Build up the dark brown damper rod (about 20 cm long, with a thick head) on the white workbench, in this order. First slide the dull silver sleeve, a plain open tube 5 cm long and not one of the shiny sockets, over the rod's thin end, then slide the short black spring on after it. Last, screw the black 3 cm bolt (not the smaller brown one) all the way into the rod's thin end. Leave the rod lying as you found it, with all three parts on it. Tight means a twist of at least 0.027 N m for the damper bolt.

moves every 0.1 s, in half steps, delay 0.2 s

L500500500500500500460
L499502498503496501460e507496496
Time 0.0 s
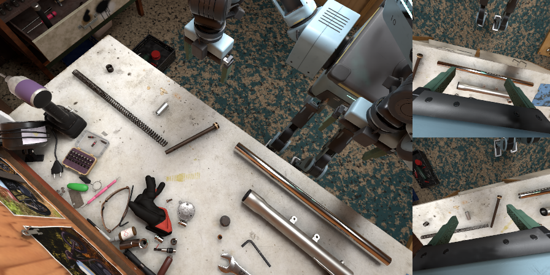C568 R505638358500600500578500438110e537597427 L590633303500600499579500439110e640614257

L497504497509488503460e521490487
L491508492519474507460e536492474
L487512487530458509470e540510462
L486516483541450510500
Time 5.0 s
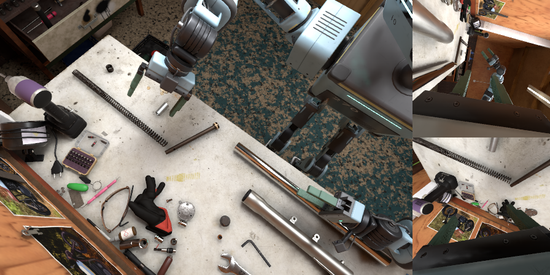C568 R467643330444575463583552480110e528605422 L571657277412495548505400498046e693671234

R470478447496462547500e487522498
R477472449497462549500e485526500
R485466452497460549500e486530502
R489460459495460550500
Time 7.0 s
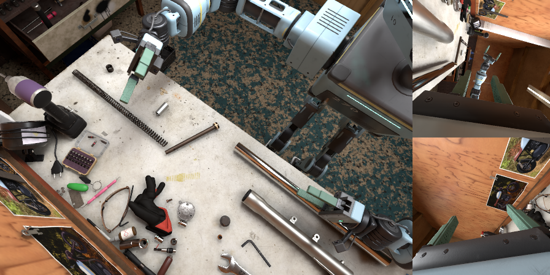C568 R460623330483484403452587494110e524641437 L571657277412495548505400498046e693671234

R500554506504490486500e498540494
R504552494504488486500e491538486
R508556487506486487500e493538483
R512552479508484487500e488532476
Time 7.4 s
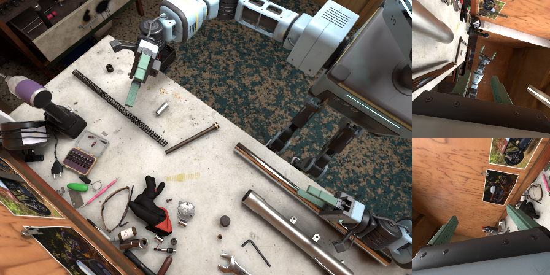C568 R459634333489487401462592493110e524649437 L571657277412495548505400498046e693672234

R518554471510482486500e490526476
R523550465511482488500e486524471
R526548462511482488500e486522469
R528546457513480489500e486520464
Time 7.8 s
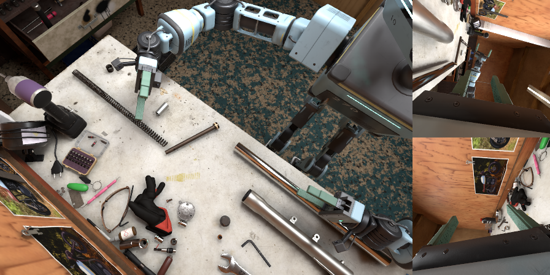C568 R463646327500494400472596494110e522656432 L571657277412495548505400498046e693672234

R531544454516480491500e483512459
R531540454517480493500e485506461
R533536454519480494500e485502459
R535532453520482496500e485500459
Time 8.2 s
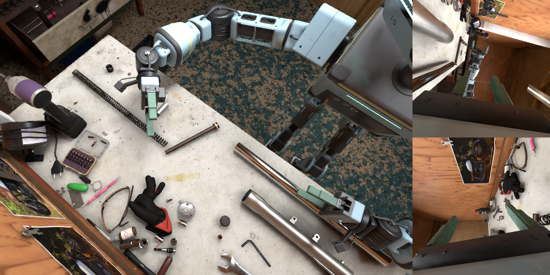C568 R469656318515504401480598501110e519660424 L571657277412495548505400498046e693672234

R536530455522482495500e484494457
R533526458522482497500e486488456
R531522460523484501500e487484458
R528520464526486502500e490480461
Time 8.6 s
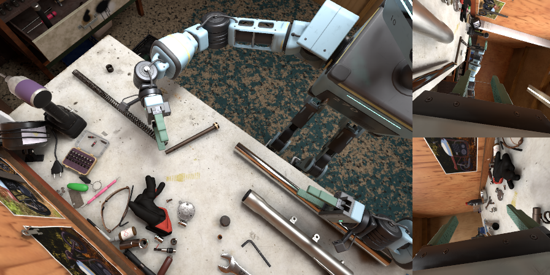C568 R477663307530519406483598514110e515660415 L571657277412495548505400498046e693672234

R526516469526488502500e490478461
R523512474525488505500e490474461
R520512477527490506500e492472463
R515508481527492506500e495470466
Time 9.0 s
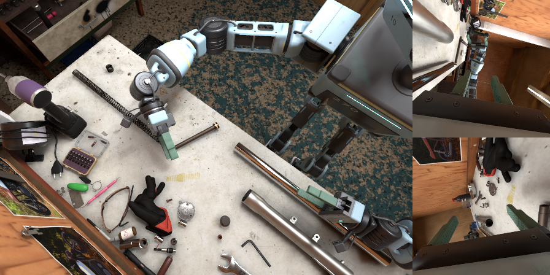C568 R483667300539536415479593530110e512656405 L571657277412495548505400498046e693672234

R512504486526494509500e497470470
R507502489526496509500e497466470
R502500493524498509500e498464473
R499498496525498511500
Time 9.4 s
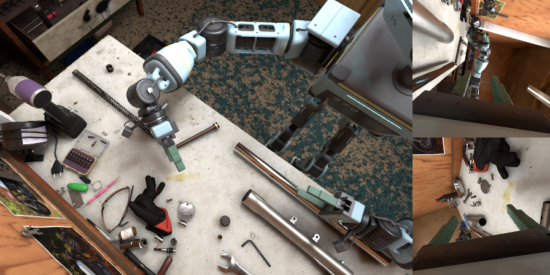C568 R486669296541555427472584547110e511650398 L571657277412495548505400498046e693672234

R498496501525500513500
R496498506526500515500e499462477
R491498511528498516500
R488498516531498517500
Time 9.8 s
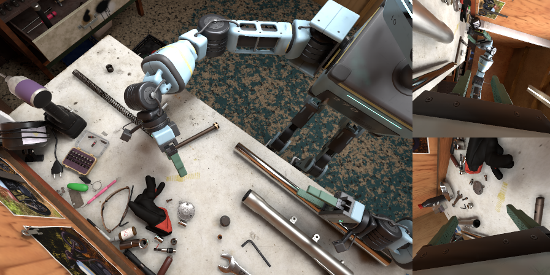C568 R486668296536571439464571561110e511643392 L571657277412495548505400498046e693672234

R488498521531500517500
R486498528531500519500e503464478
R483496533533498519500e508462480
R483494531533500519500
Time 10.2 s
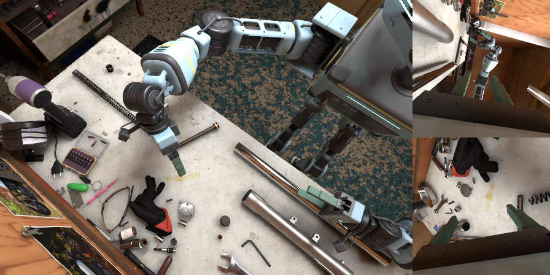C568 R483668300526587458456549575110e512635386 L571657277412495548505400498046e693672234

R481494531531500517500
R483488531526500517500
R486486528524502515500
R487486525521502512500
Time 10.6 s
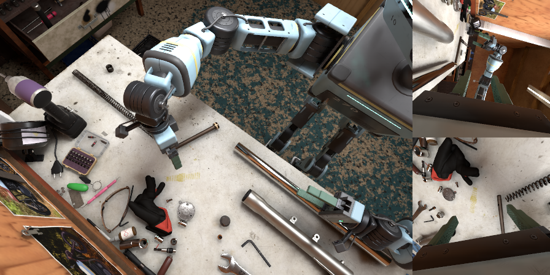C568 R479666307513597480450524583110e513628382 L571657277412495548505400498046e693672234

R488488523518502509500
R489488518513502508500
R492490513511502507500
R495492510508502506500
